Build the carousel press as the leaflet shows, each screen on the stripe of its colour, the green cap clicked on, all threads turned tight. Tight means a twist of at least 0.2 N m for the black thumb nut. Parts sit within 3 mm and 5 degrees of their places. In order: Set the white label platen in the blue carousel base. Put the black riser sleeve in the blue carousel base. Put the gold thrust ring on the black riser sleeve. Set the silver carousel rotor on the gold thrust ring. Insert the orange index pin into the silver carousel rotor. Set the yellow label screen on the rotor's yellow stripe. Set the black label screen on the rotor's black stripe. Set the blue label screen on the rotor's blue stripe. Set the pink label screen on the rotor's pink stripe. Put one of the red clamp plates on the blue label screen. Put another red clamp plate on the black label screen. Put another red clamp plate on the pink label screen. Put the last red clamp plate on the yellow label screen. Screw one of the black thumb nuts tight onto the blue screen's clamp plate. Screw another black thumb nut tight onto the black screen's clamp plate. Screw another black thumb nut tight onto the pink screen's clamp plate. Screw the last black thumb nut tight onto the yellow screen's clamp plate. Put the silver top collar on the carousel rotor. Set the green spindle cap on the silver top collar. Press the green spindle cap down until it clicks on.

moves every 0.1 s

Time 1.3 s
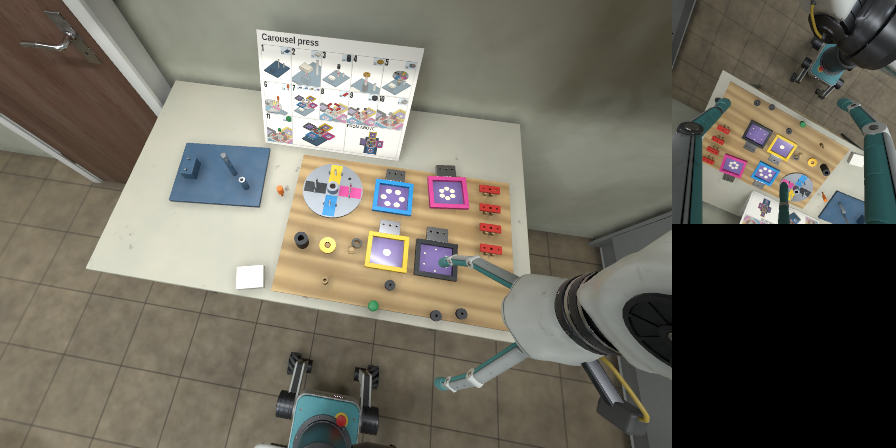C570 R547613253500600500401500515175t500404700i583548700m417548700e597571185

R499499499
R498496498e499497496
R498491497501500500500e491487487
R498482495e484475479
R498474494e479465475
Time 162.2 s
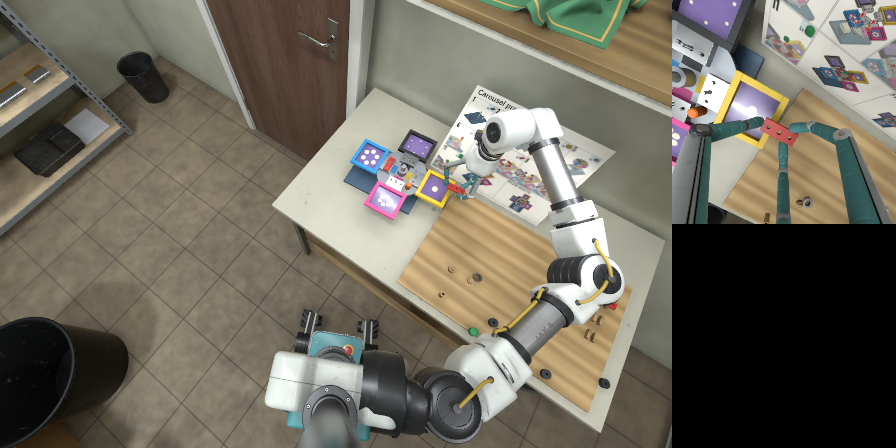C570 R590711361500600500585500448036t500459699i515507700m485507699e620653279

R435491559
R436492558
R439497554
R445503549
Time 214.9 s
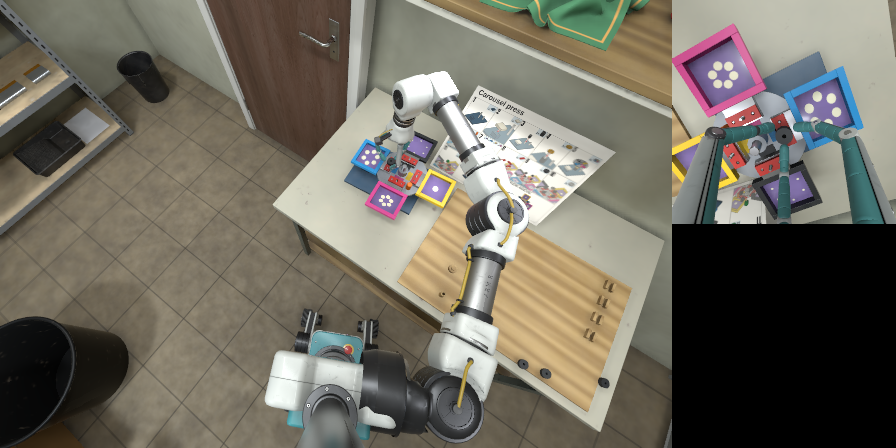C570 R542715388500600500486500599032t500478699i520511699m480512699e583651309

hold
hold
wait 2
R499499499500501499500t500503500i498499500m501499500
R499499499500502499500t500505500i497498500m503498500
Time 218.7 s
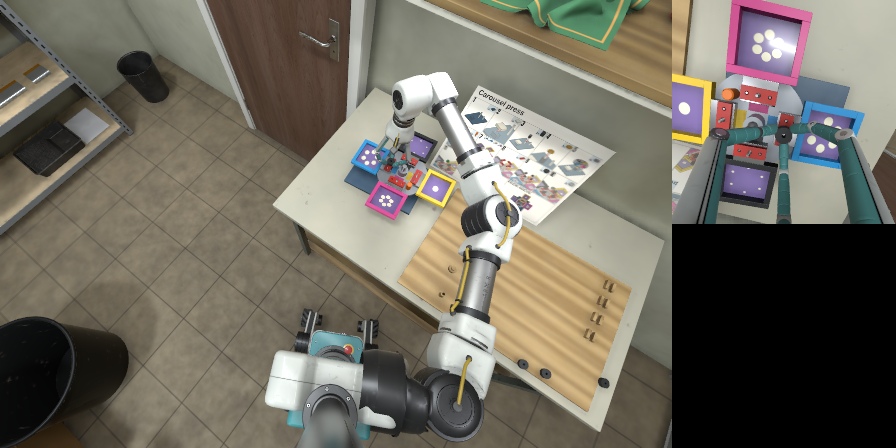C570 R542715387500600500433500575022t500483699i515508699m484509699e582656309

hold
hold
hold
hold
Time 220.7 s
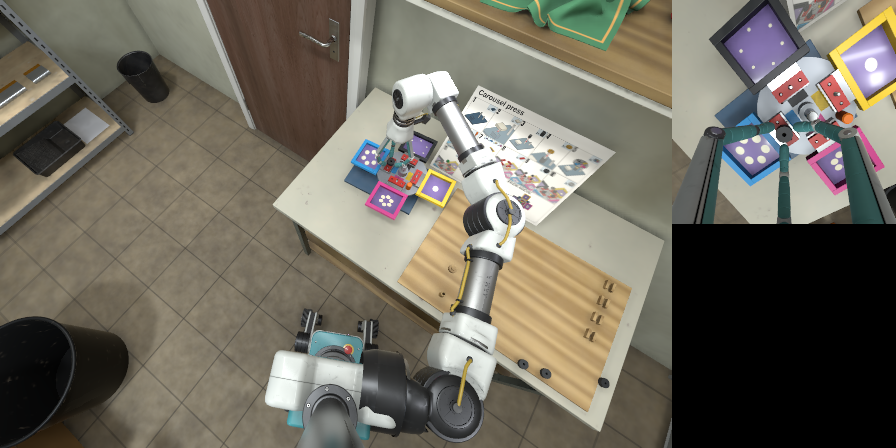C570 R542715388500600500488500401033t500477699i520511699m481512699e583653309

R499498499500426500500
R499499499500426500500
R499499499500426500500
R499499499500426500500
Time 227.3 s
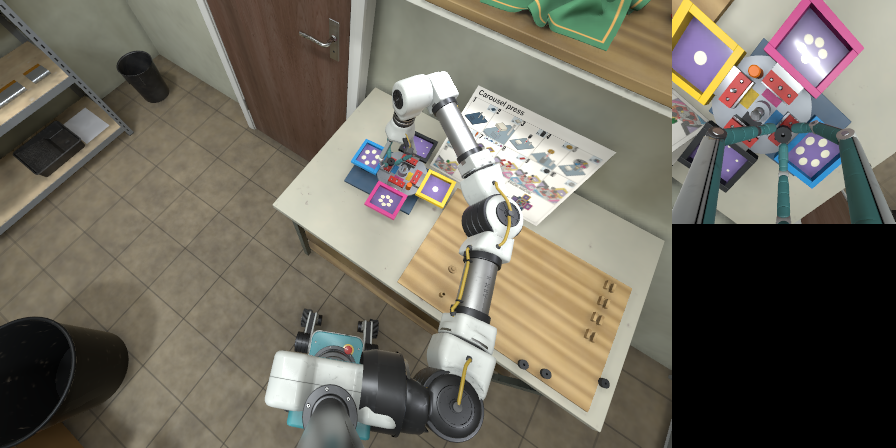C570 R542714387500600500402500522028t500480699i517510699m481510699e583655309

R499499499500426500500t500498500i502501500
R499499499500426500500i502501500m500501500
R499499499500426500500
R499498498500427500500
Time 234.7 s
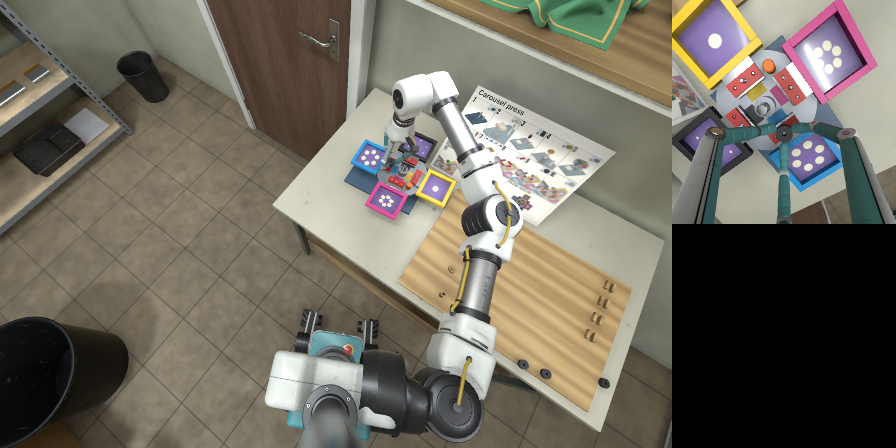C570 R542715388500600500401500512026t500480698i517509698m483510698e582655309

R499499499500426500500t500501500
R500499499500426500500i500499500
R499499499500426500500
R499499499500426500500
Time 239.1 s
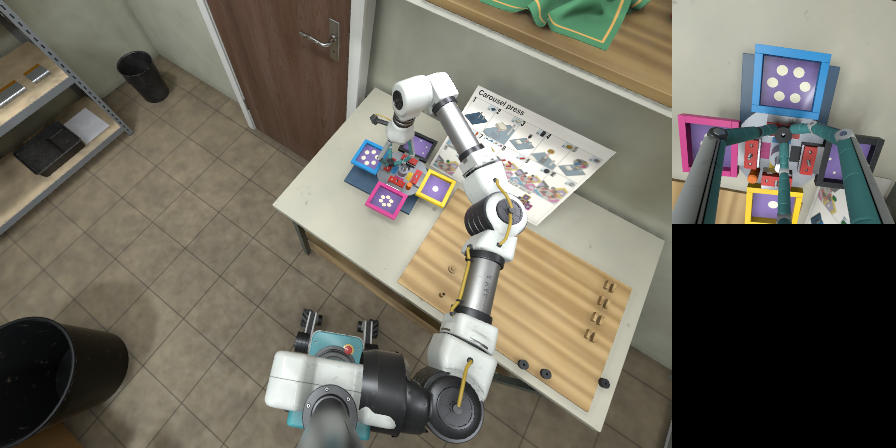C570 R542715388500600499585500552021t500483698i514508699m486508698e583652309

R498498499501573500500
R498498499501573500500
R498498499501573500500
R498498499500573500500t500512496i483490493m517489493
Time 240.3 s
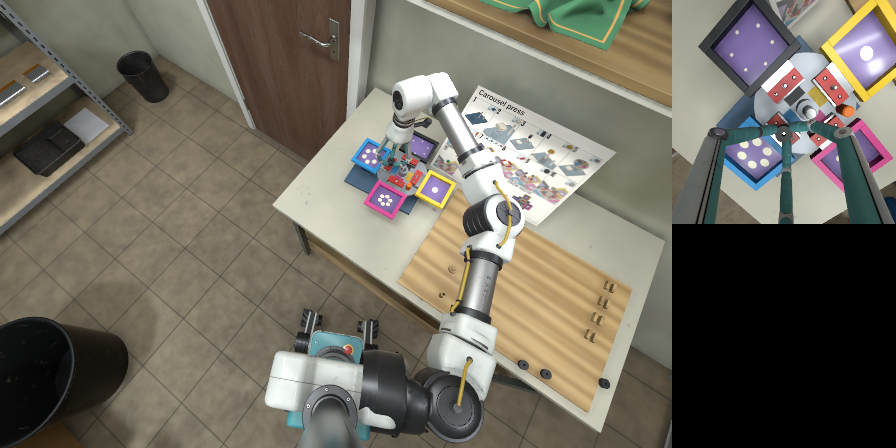C570 R542715388500600500464500407020t500483698i517505699m491511698e583654308

R499498498500565500500i472495490m512480493
R499498498500488500500
Ri471497490m510478492
hold
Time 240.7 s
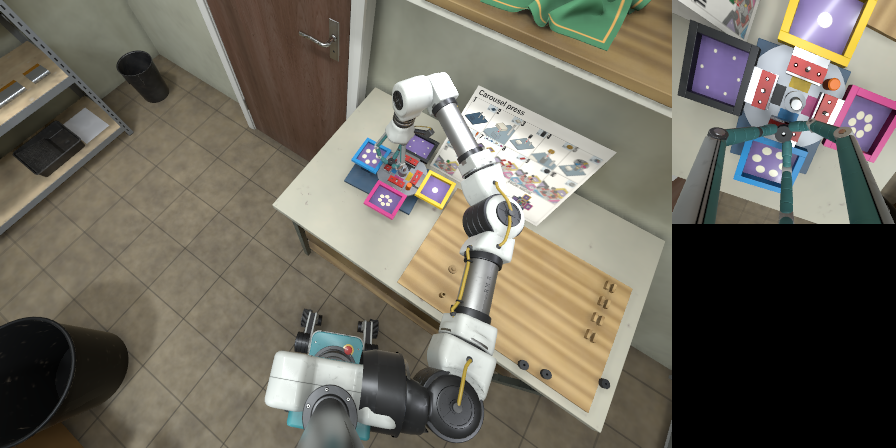C570 R542715387500600500440500420020t500483698i516506699m489510698e583654308

hold
Ri476494490m516479490
R498498500500501500500i478493491
R498498500500509500500
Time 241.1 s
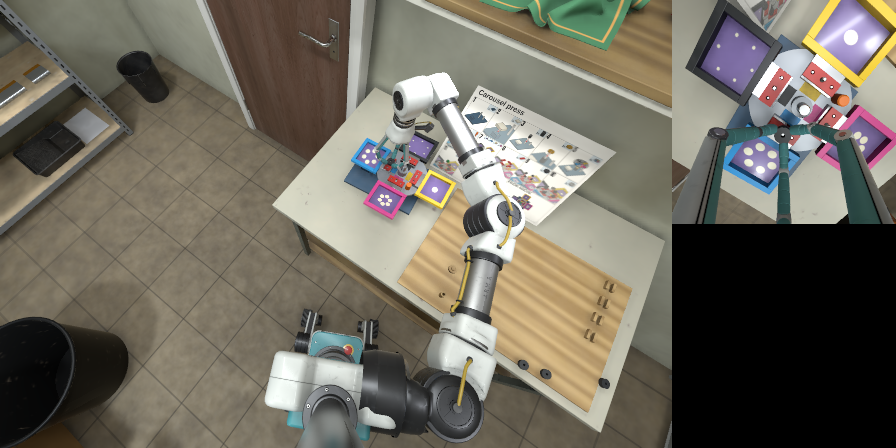C570 R542715387500600500455500411020t500483698i513508698m486508699e583654308

R498498500500517500500
R498498499501523500500
R498498499501525500500
R498498499500525500500
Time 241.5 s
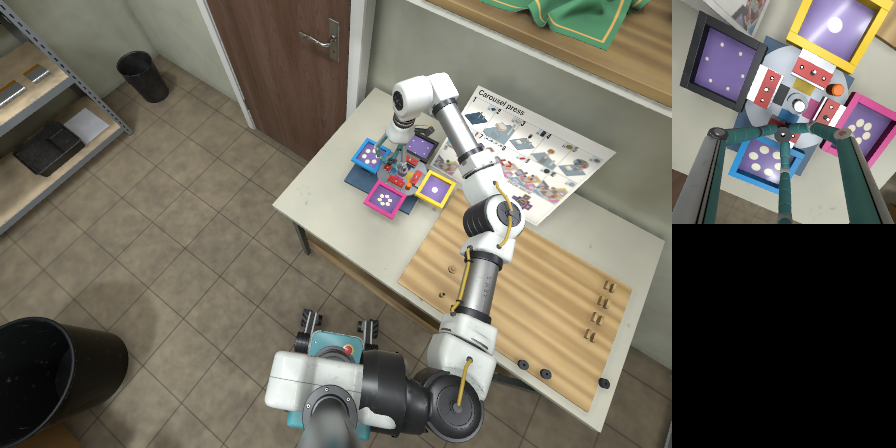C570 R542715388500600501438500422020t500482699i514506698m488509698e583654308

R499498499500524500500i475496491m513477491
R499498499500520500500
R499498499500495500500i473498491m510476492
hold
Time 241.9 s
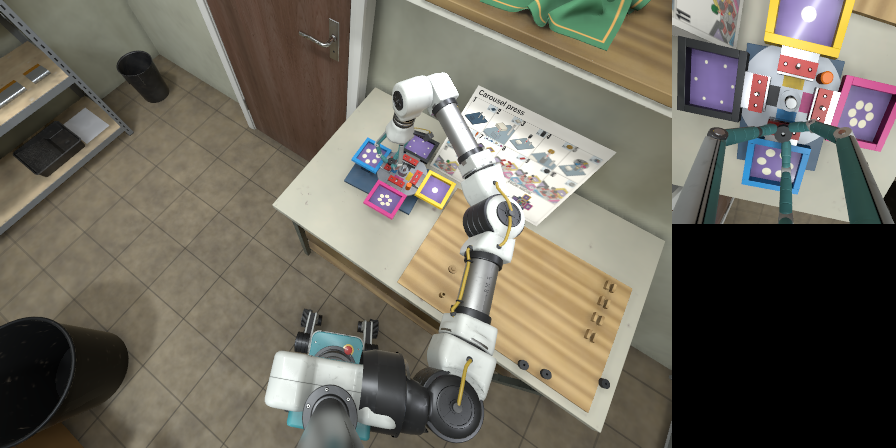C570 R542715388500600501424500435020t500482699i515505698m490510698e583654308

Rt501518494i473499491m510475492
hold
hold
R498498497500493500500t500511497i485497495m508485495
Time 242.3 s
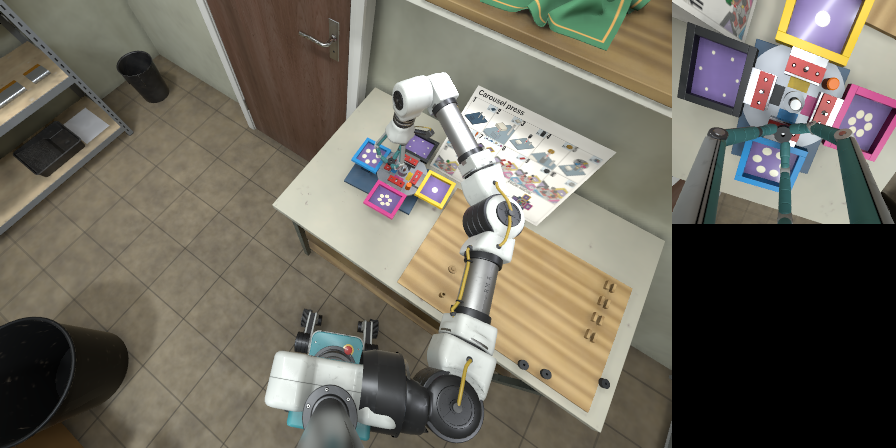C570 R542715388500600500431500427019t500482699i514507698m488509698e583654309

R498498496500485500500t500502499i498499499m501497499
R498497496500480500500t500499500i501500500m499500500
R498497497500479500500t500499500i502500500m499501500
R499496498500482500500t500499500i502501500m499502500
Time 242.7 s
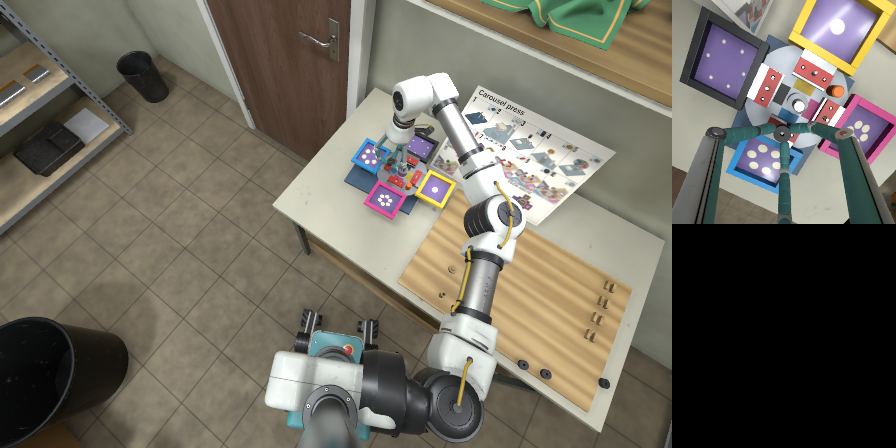C570 R541715387500600500444500417023t500479699i515508699m487509699e583654308

R499497498500485500500t500499500i502501500m498502500
R499497499t500499499i502501500
hold
hold
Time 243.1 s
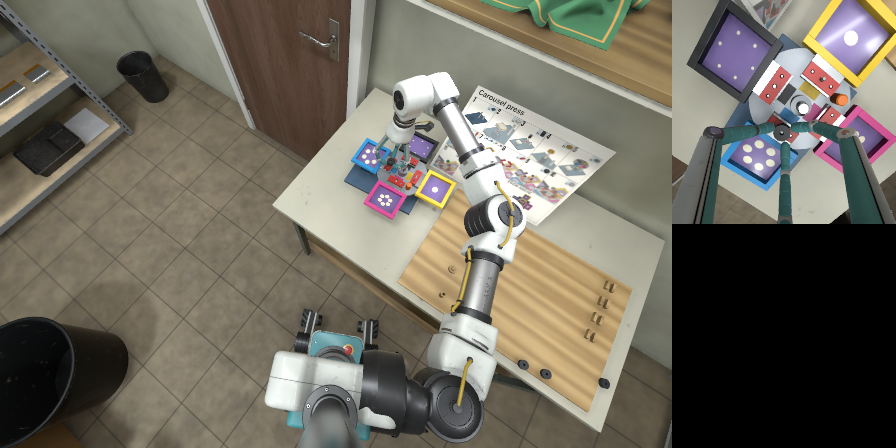C570 R541714387499600500458500409028t500477698i518509699m485511699e583654308

hold
R499494499
R499487499
R498475498501499499500
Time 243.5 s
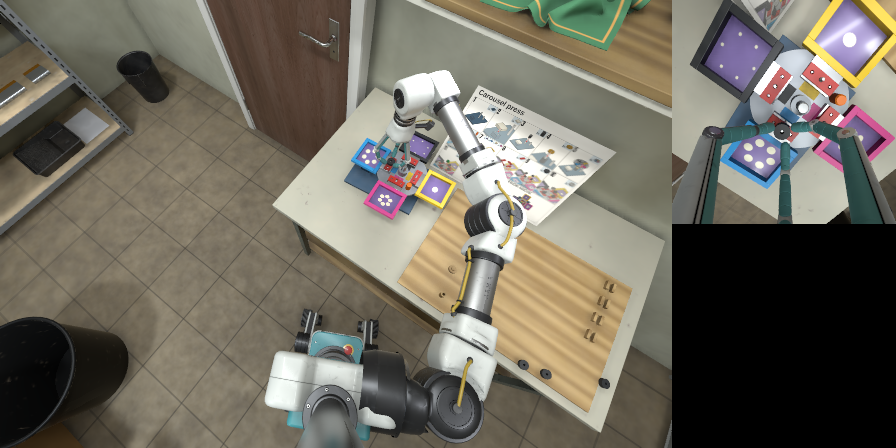C570 R541712387499600500458500409028t500477698i518509699m485511699e583653308

R498464498t500501501i502502501m497501501
R498457499t500500501m496501501
R498456499500500499500i502502501
R498463499m498500500
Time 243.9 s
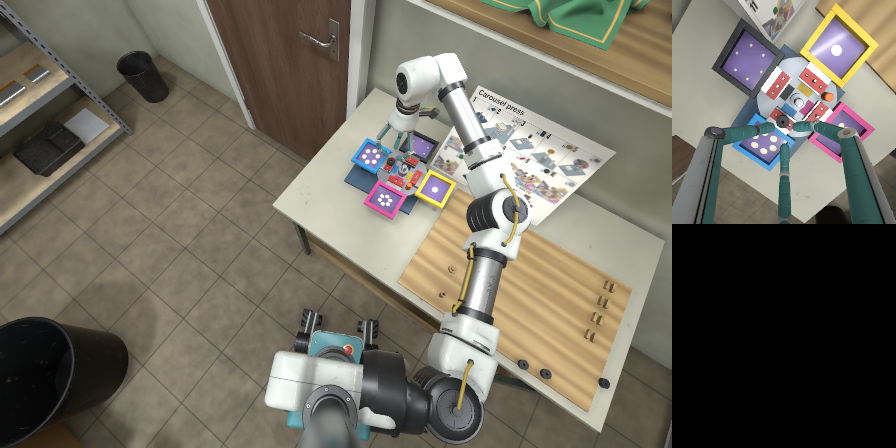C570 R541700387500600501459501409032t500477699i520511700m481512699e582647309

R499473498t500499500i501501500
R499484498m499500500
hold
hold
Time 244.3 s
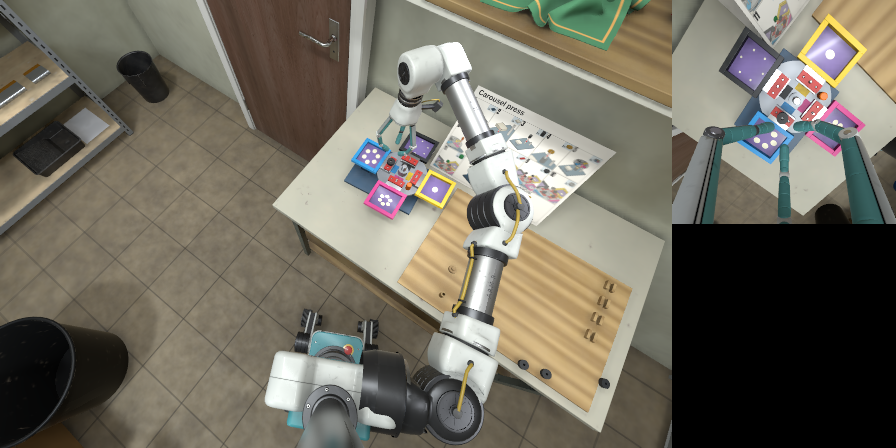C570 R541694387501600501458501409034t500477699i521511700m480512699e581643309

hold
hold
B501501495
B505505481
B509511463
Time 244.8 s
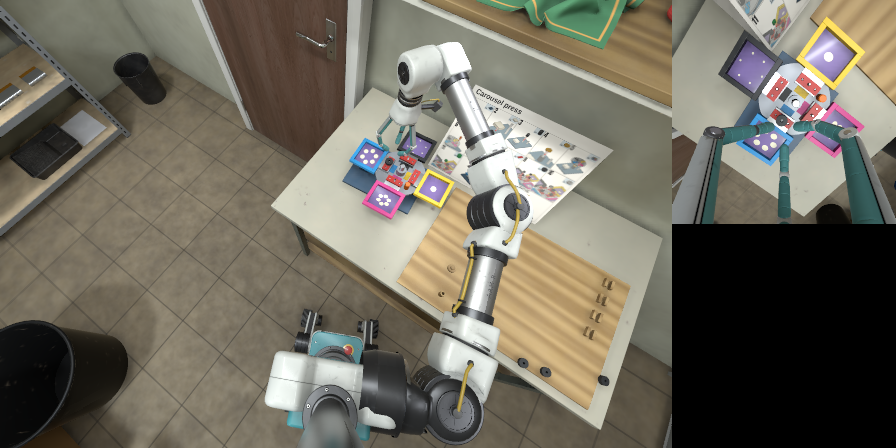C570 R541694387501600501459501409034t500477699i521511700m480512699e580643309

B513515448
B514517443
B513515448
B509511461
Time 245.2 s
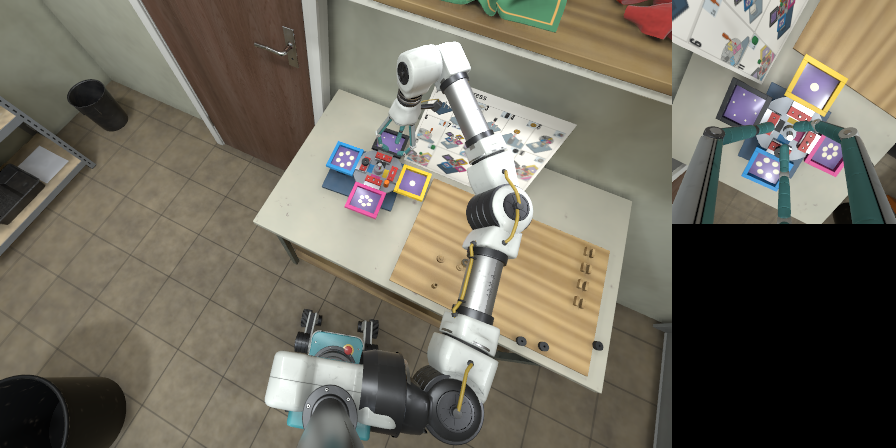C570 R541694387501600501458501409034t500477699i521511700m480512699e580643309

B505505480
hold
hold
hold
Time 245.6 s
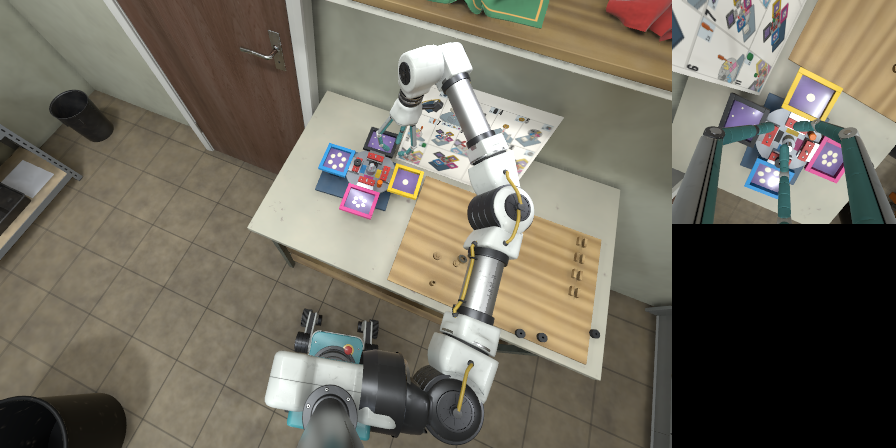C570 R542694387501600501459501409034t500477699i521511700m480512699e582643309

R499499499
hold
hold
hold
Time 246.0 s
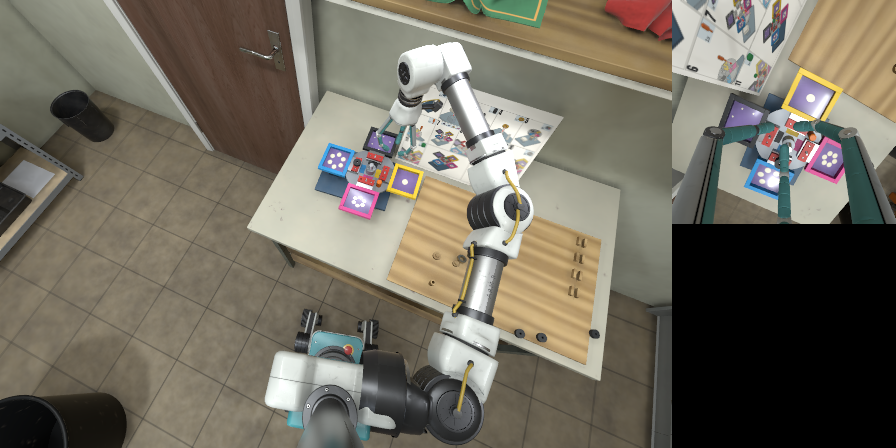C570 R541694387501600501458501409034t500477699i521511700m480512699e581643309

hold
R500491497t500498500i501501500m498501500
R503484493
R512479479i501501500
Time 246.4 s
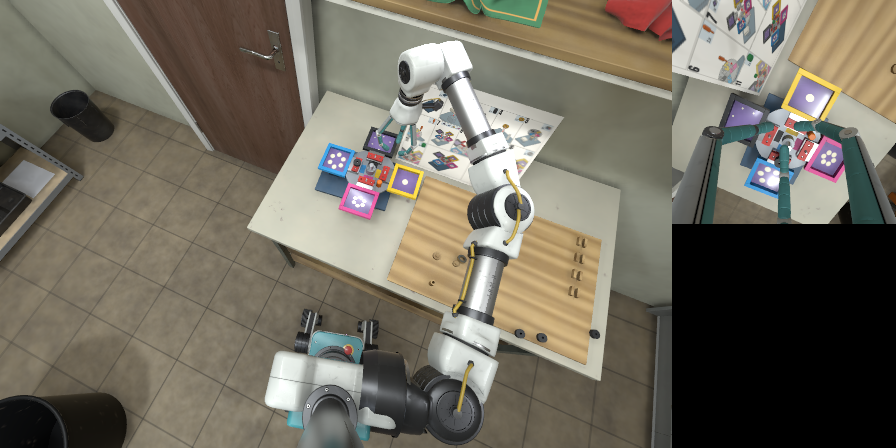C570 R542693386501600501458501409037t500475699i521512700m479513700e581642308

R524481462500499500500m499500500e543490477
R536492445500498500500e563490463
R543504434500496500500e571498454
R545514428499494500500e572508446
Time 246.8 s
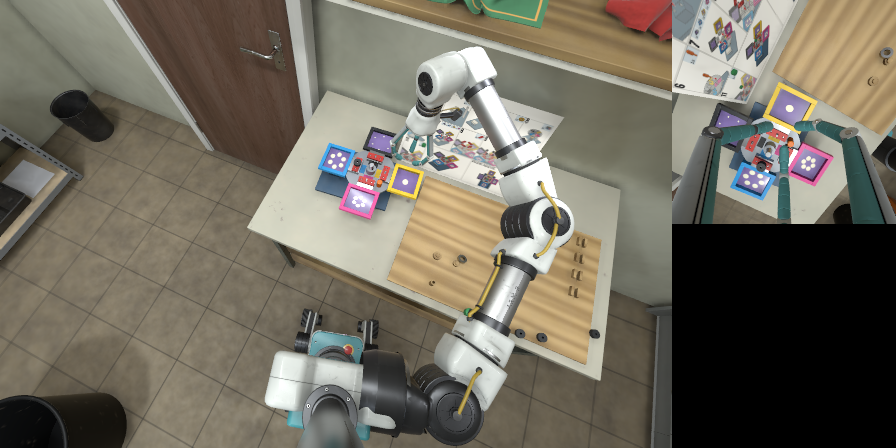C570 R552689372501600502460502408038t500475699i522512700m478513700e599639299

R545519427499491500500
R546520427498488500500
R546520428498487500500
R546520428498486500500
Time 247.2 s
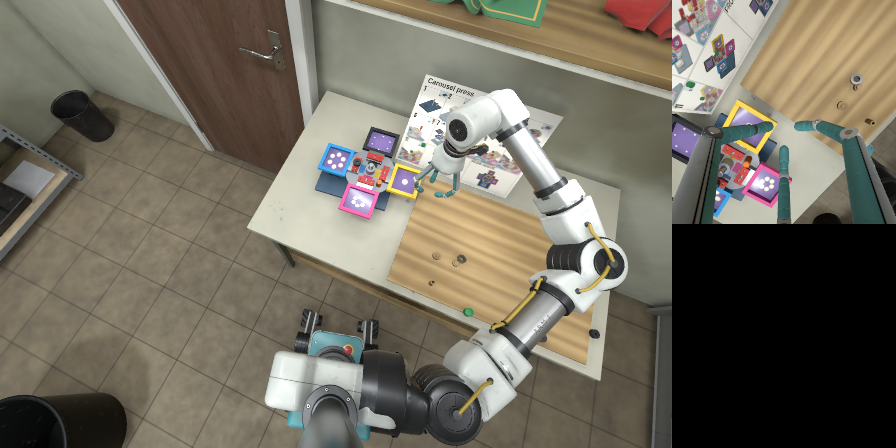C570 R567696349501600502471502404038t500475699i522512700m478513700e620644279

R545520428498485500500
R545519428499485500500
R545519428499485500500
R546519428499485500500
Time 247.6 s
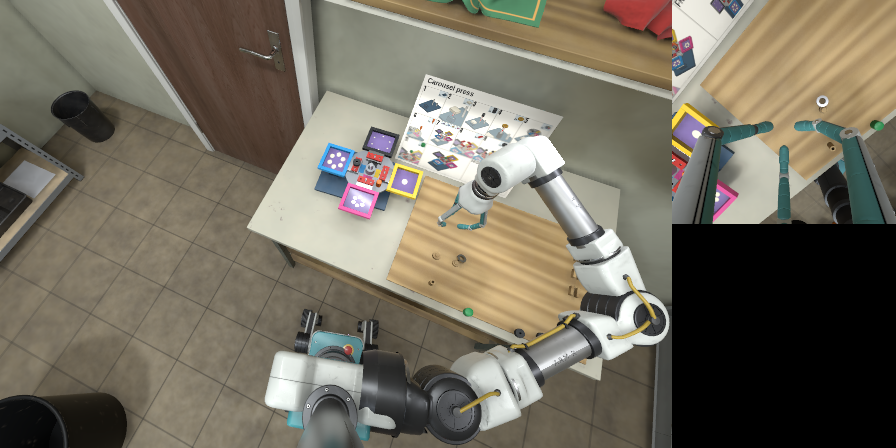C570 R583703326501600502488502401038t500475699i522512700m478513700e634649255

R546519428499485500500
R545519428499485500500
R545519429499485500500
R545519429499485500500
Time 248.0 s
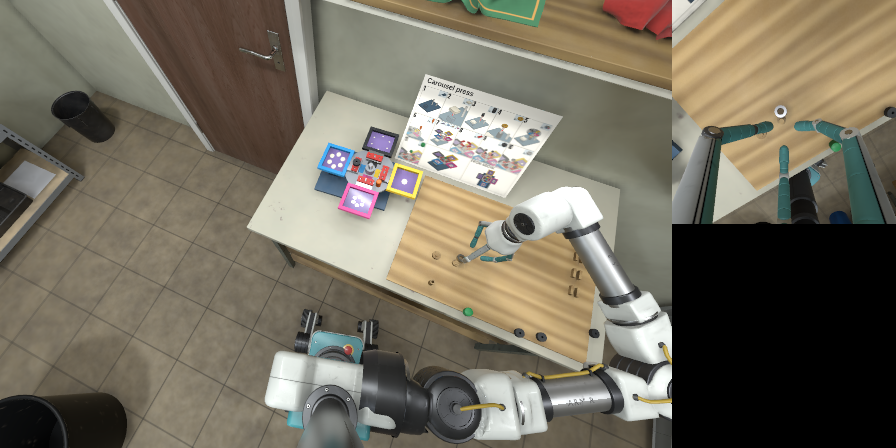C569 R598710303500600501505501400038t500475699i522512700m478513700e640652225

R546519429499485500500
R546519428499486500500
R546519428499487500500e475499407
R545520428499490500500e469500413
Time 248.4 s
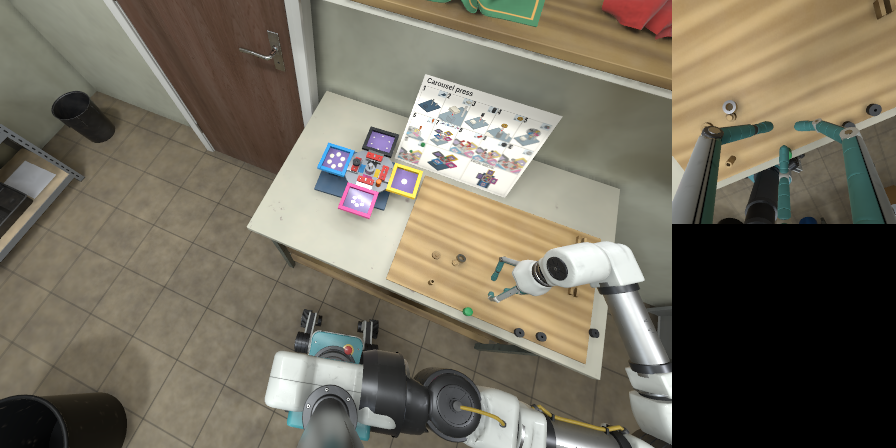C569 R614716280500600501521501402038t500475699i522512700m478513700e635652193

R544521430499492500500
R541524435500494500500
R537527442
R526526459
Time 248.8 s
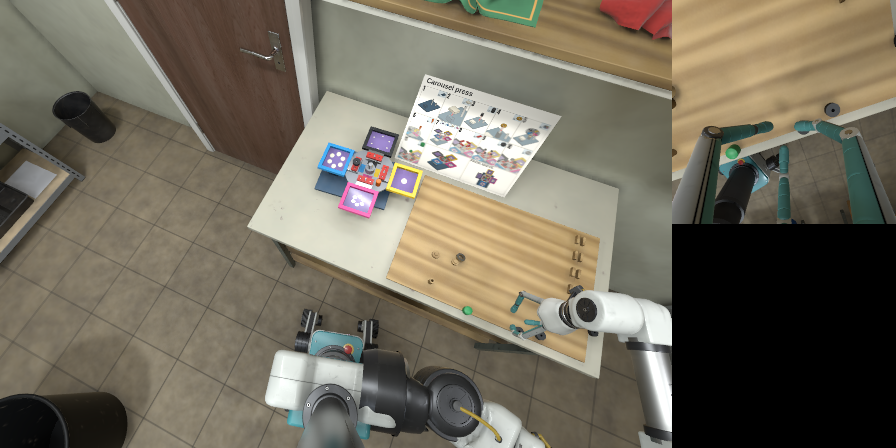C569 R628725259499600501529501404038t500475699i522512700m478513700e624652170

R515523475e485502480
R506515488
hold
hold
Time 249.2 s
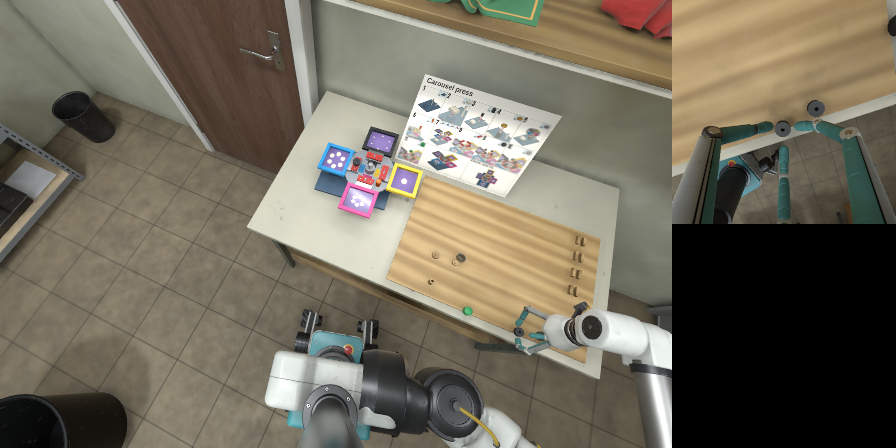C569 R633731252500600500529501404038t500475699i522512700m478513700e620652164

hold
R499498500
hold
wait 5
R499503502
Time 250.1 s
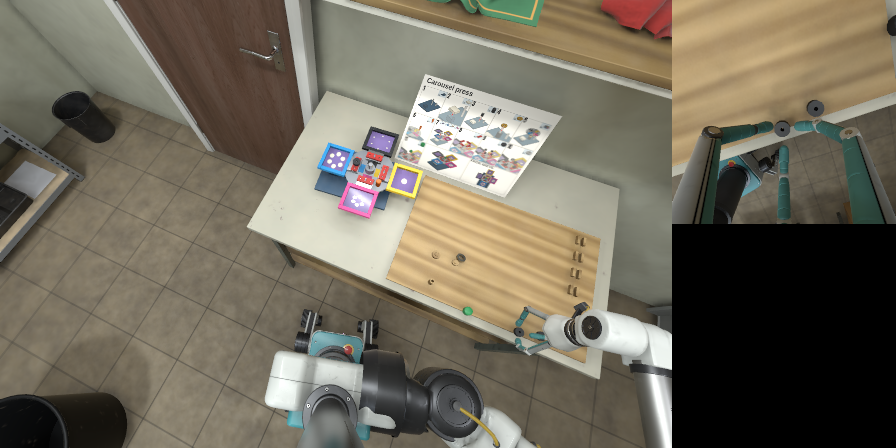C569 R633731252500600500529500404038t500475699i522512700m478513700e620652164

R499507504499500499500
R499511504
R499512502
R499508500
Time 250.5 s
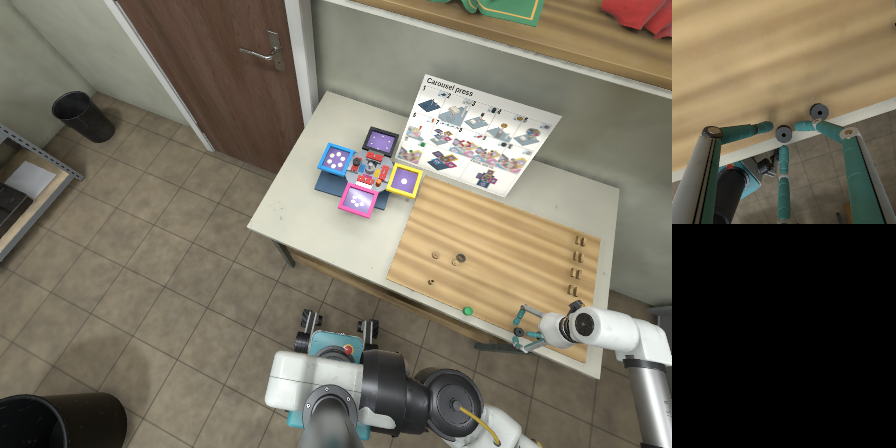C569 R633734253501600499529499404038t500475699i522512700m478513700e622652165

R499504499
hold
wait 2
Rt500502500i497499500m502498500
Rt500504500i495498500m504497500
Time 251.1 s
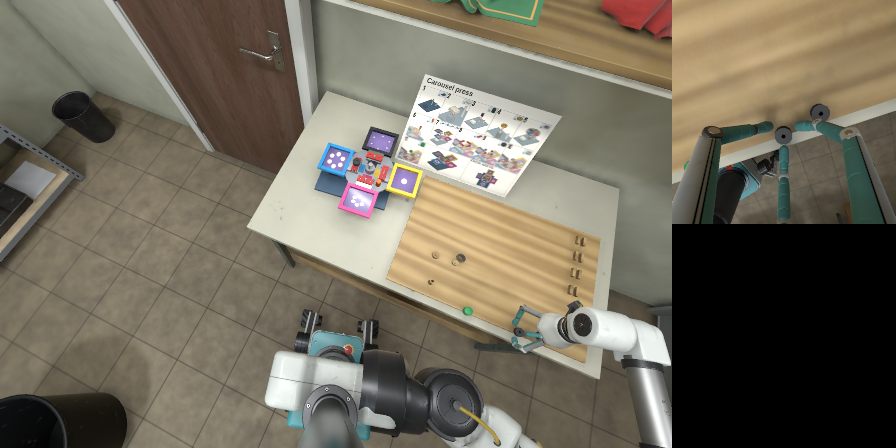C569 R633736253501600499529499404037t500475699i521512700m478512700e622652166

Rt500504500i495497500m504498500
Rt500504500i496497500m505498500
Rt500504500
Rt500505499i493496498m507496498
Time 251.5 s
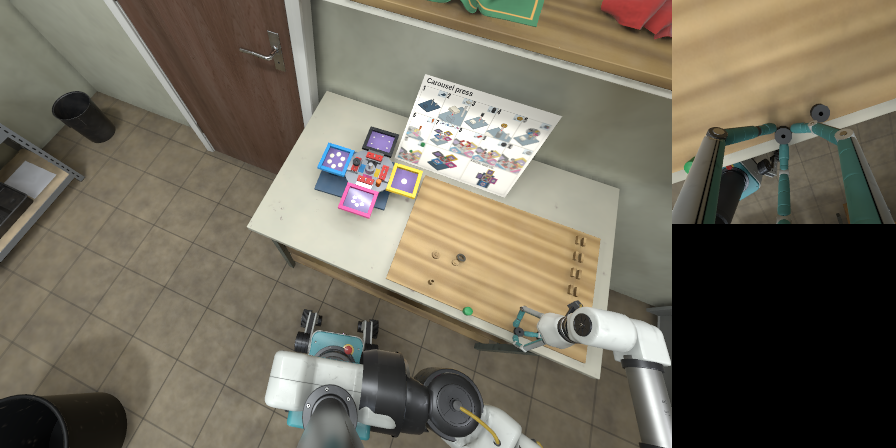C569 R633736253501600499529499404024t500481699i516509700m484510700e622652166

Rt500511496i484491494m515491494
Rt500508497i488493495m512493495
Ri490494496m511494496
Rt500508498i489494496m512493496
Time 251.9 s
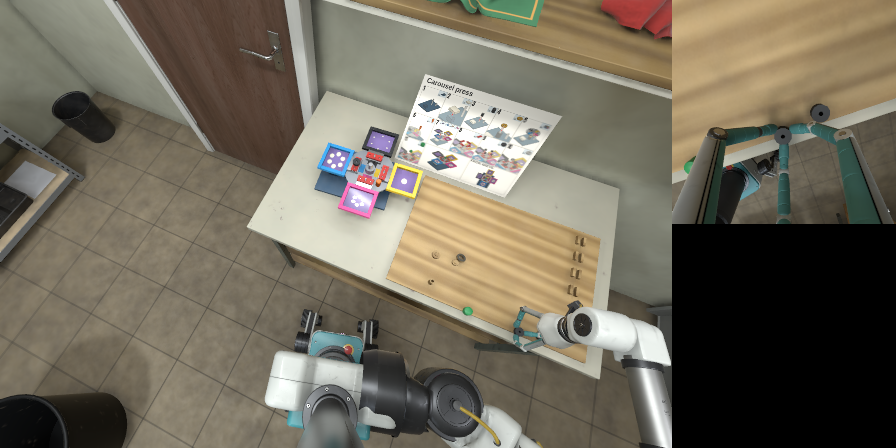C569 R633736253501600499529499404021t500482698i514508699m485509699e622652166

Rt500510497i487493495m513492495
Ri486493495m514492495
hold
hold
R498491501
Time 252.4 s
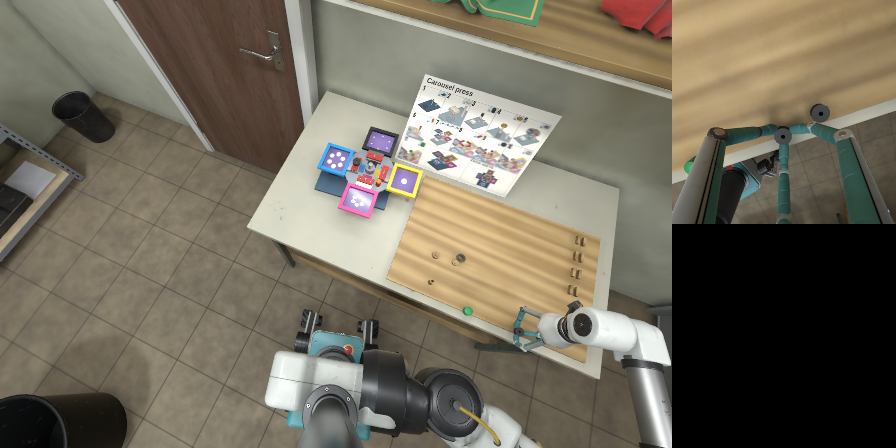C569 R633735253501600499529499404021t500483698i514508699m485509699e622652166

R495483504
R487473516500499500500e509502513
R477468530500498500500e517503524
R466470547500493500500e527503543
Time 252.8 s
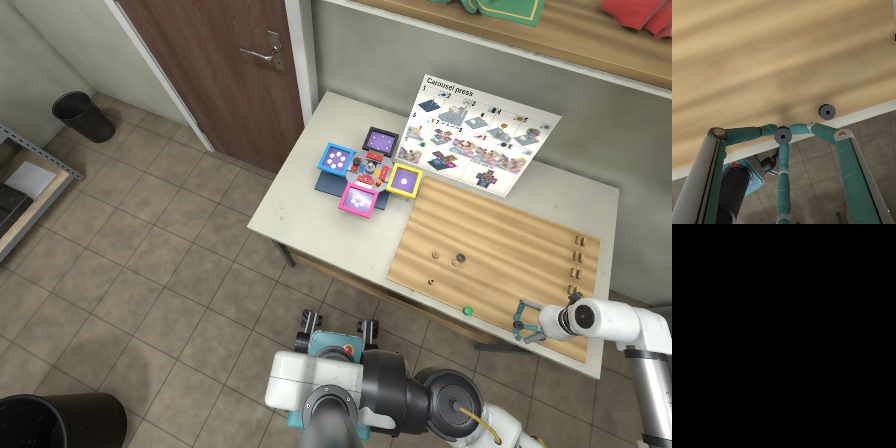C569 R629727260501600500530500405021t500483698i514508699m485509699e624652169

R457476558500487500500e533503560
R451483565500477500500e535503573
R449487568500469500500e532504581
R448489568500460500500
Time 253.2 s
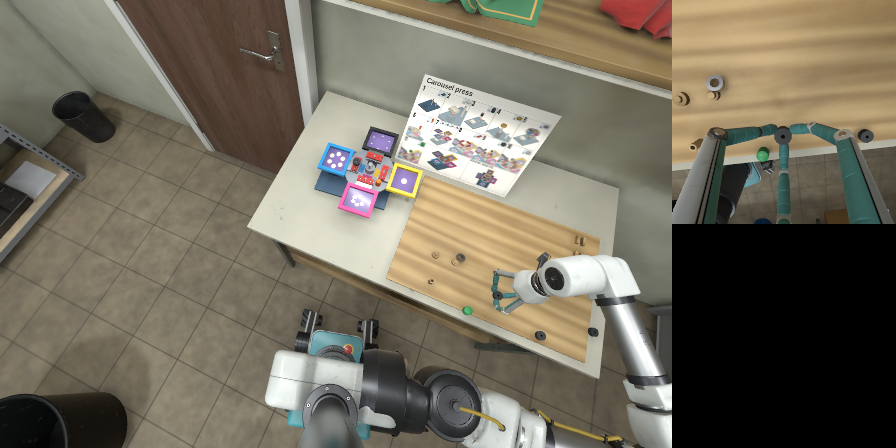C569 R613722281501600500554499416021t500483698i514508699m485509699e635653192

R448490568500454500500
R448489568500448500500
R448489568500446501500
R448489568500444501500t500509497i487492495m513492495
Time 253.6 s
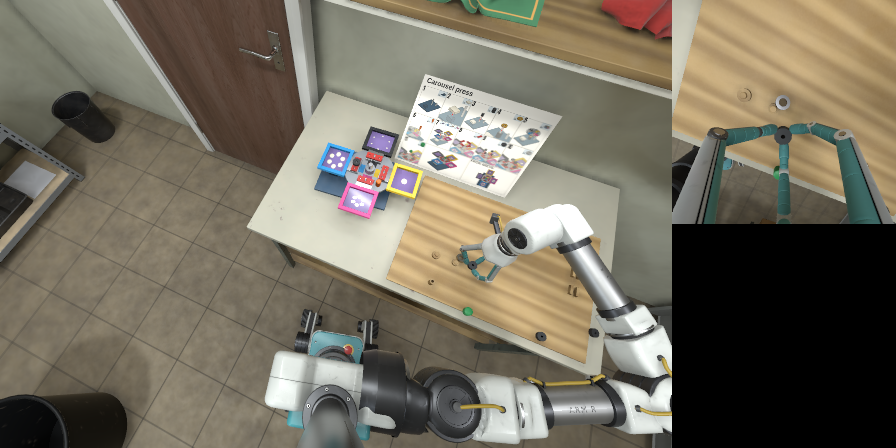C569 R598719300501600499588499453021t500483698i514508699m485509699e640654223

R448490568500444501500
R448490568501444500500e481498588
R448489568501444500500i486492495m514491495e476496583
R448489568501444500500t500510497
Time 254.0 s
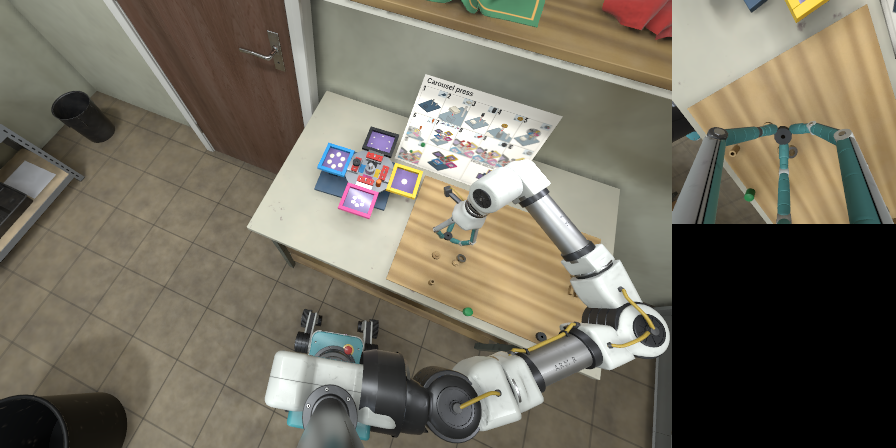C569 R580716325501600499597500523021t500483698i514507699m485508699e634653253

R448489568500444500500i485491494m515491494
R449490568500443500500
R449490568500443500500
R449490567501444501500
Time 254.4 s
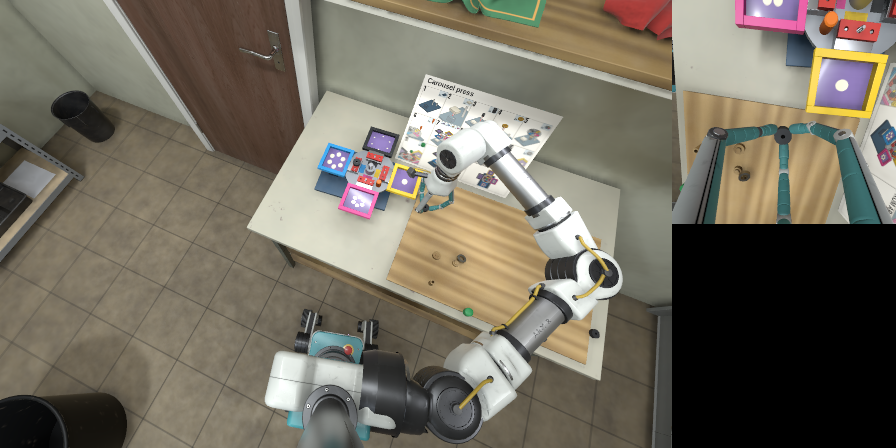C570 R563713347501600499564501577021t500483698i514507699m485508699e621652278

R449489567501445501500
R448489567501449501500
R448489568501454500500
R448490568501463500500
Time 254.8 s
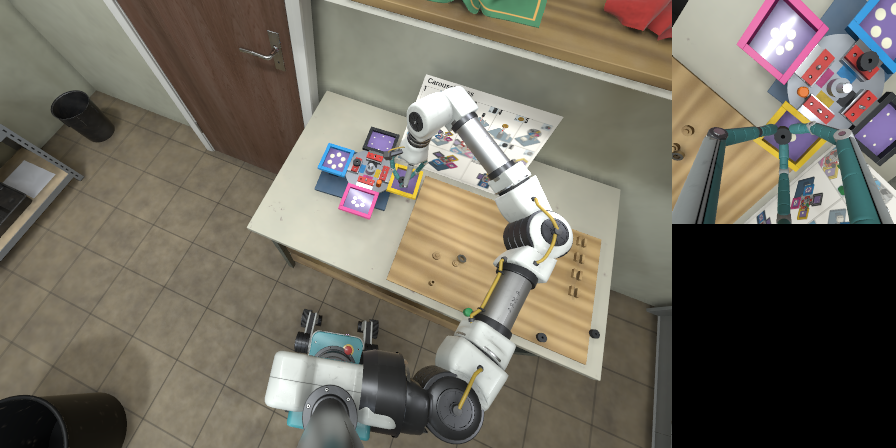C570 R546710370500600498512502599021t500483698i514507699m485508699e601650298

R449491567501471500500
R453496563502481500500
R458502556502489500500
R470509540502495499500
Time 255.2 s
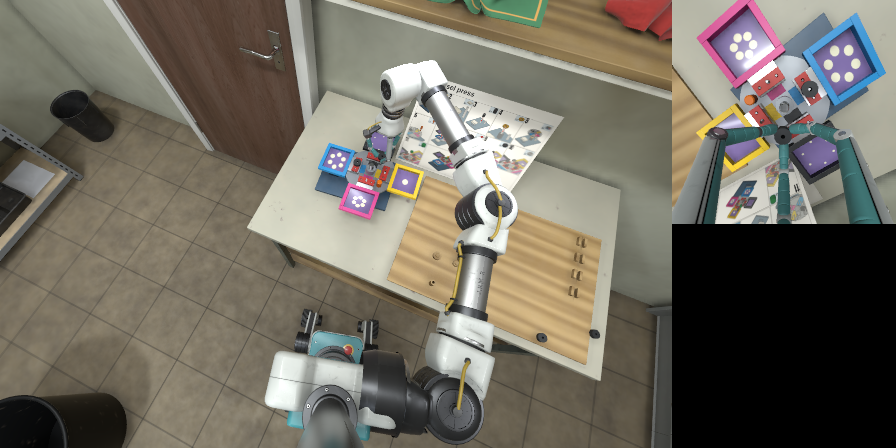C570 R532709390500600498490502600021t500483698i514507699m485508699e576647311

R482513524502497499500
R492511511
hold
hold
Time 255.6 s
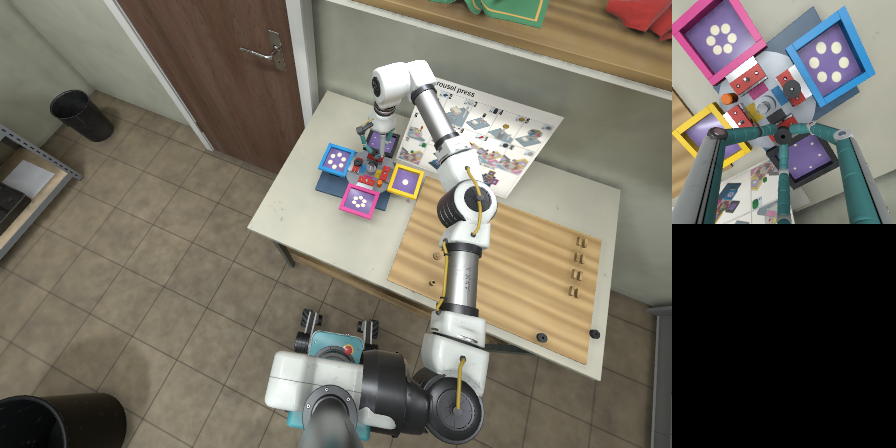C570 R529712395501600500488500599021t500483698i514507699m485508699e566648314

hold
hold
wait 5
Ri485493494
hold
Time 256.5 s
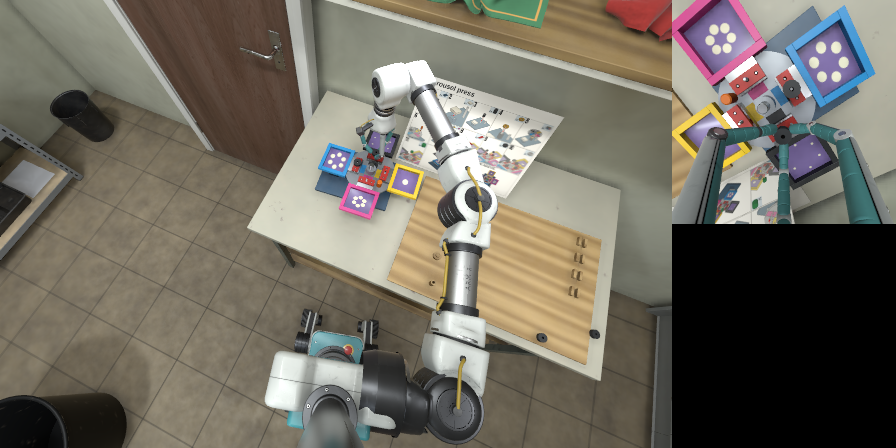C570 R529712395501600500488500599021t500483698i514507699m485508699e567648314

hold
R499499498500499500500
R499499498500497500500
R500499498500495500500
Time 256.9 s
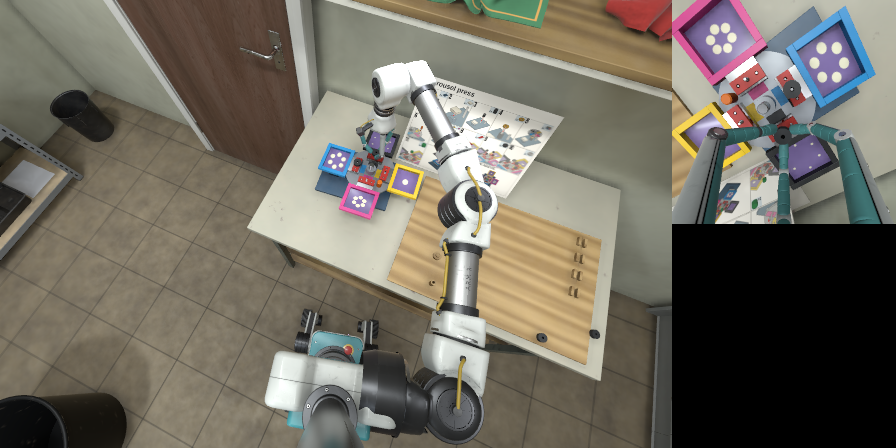C570 R529713395501600500487500599020t500483698i513508699m485508699e567648314

R500498498500494500500
R500500498500494500500i485491494m515490494
R499502498
R499504499
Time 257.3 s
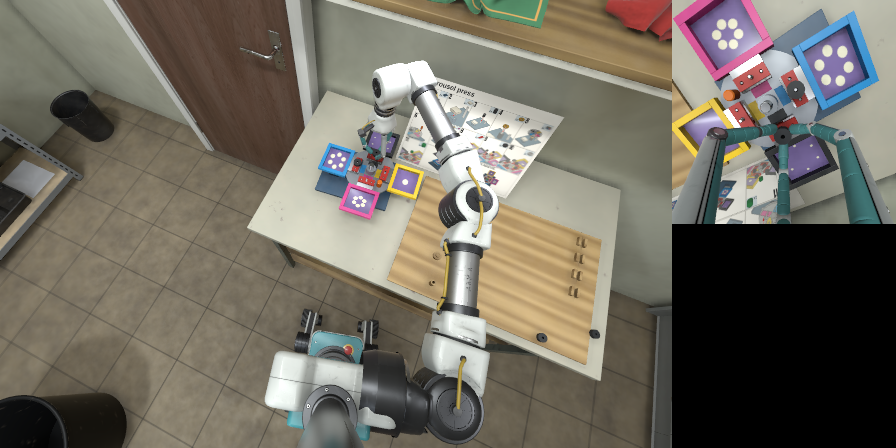C570 R529713394500600500481500598020t500483698i513507699m485508699e567648314

R499506499
R499505499
hold
hold
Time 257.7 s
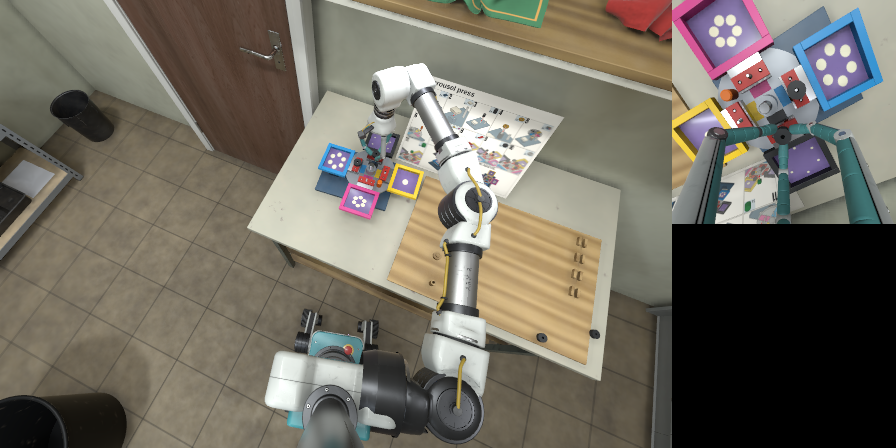C570 R529715395500600500481500598020t500483698i513507698m485508699e567649314

hold
hold
R499500499500510500500
R499500499500522500500
R499500499500542500500
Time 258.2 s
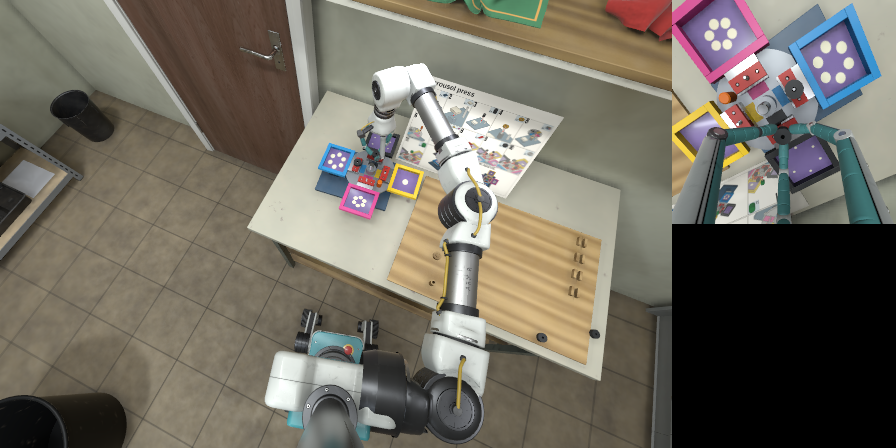C570 R529715395500600500490500599020t500483698i514507698m485508699e567649314

R500500499500559500500
R500500499500571500500
R500500498500577500500
R500500498500579500500
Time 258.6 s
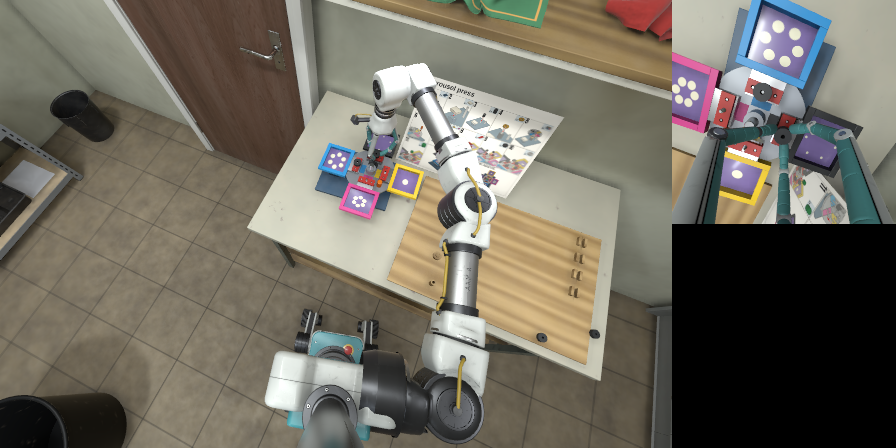C570 R529715395500600500548500588020t500483698i514507699m485508699e567649314

R500500498500579500500
R499500498500579500500
R499500497500579500500t499511497m515490494
R499500497500579500500i484491494
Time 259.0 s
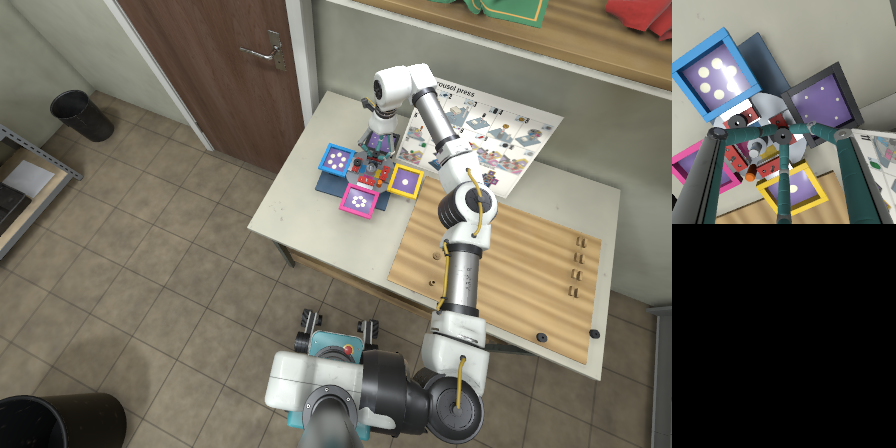C570 R530715395500600500600500507020t500483698i514507699m486509698e567650314

R498500497500579500500m515489494
R498500497500578500500m514489495
R498500497500578500500
R497500498500579500500i484492494m512489495
